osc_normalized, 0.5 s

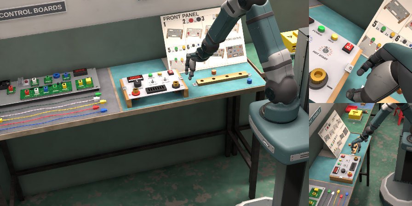R 256 -499 90, 25 0 -97, 0 -100 0, 20, tips 15 22 125, 15 71 125, 6 44 74. Base. Camera 756 1175 1117, -16 -81 -56, -97 23 -6

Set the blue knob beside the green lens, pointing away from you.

[-0.513, 0.135, -0.073, -0.046, -0.244, -0.512, 0.58, 0.000, 0.000, 0.000, 0.000, 0.000, 0.000, 0.000, 0.000, 0.000, 0.000, 0.000, 0.000]
